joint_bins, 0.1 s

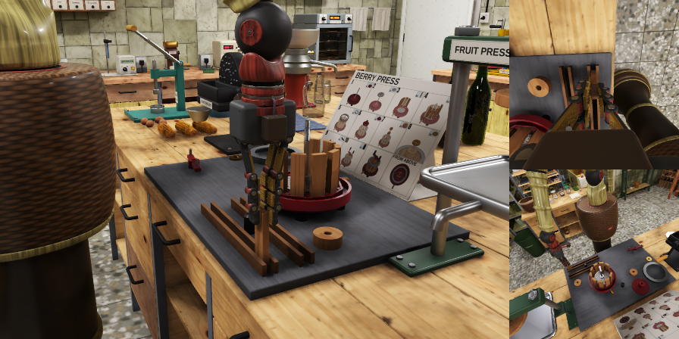R joints 62 31 36 88 0 25 36, 292 -486 941, 0 0 -100, -99 13 1, 11. Torso joints 404. Base. Camera -98 -1048 1234, 53 79 -31, 83 -56 0

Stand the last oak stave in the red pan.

128 127 128 128 128 129 128 0 128 128 128 128
